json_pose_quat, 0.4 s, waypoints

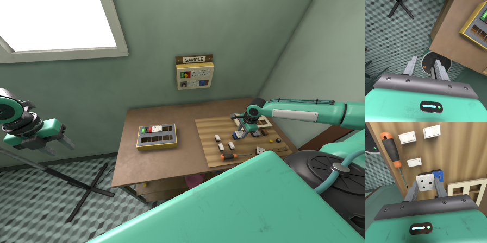R 375 -528 115, 0 0 -100, 96 -27 0, 43. L 498 277 316, 0 1 -100, -1 -100 -1, 48. Base. Head -24 49. Camera 126 -33 712, 60 -27 -75, -41 -91 0
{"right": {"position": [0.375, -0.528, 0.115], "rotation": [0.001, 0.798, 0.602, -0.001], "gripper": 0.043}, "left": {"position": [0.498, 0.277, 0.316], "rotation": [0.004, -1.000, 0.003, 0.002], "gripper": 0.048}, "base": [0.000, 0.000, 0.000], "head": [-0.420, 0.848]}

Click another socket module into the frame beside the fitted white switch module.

{"right": {"position": [0.454, -0.409, 0.116], "rotation": [0.001, 0.798, 0.602, 0.001], "gripper": 0.034}, "left": {"position": [0.497, 0.277, 0.317], "rotation": [0.003, -1.000, 0.003, 0.001]}, "head": [-0.418, 0.849]}
